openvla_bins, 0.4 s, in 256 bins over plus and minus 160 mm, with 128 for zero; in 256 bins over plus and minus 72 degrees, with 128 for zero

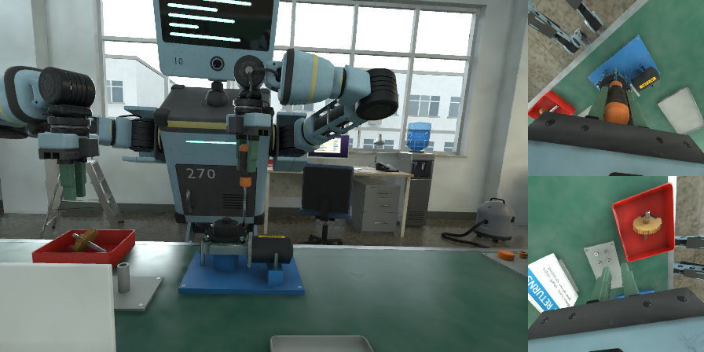R -393 34 553, -4 99 14, -3 -14 99, 19. L -42 -23 635, -4 99 15, 67 14 -73, 29. Base. Camera 318, 4 -99 -15

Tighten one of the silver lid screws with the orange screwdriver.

128 128 128 128 128 128 44 128 128 126 126 209 141 1 128 128 128
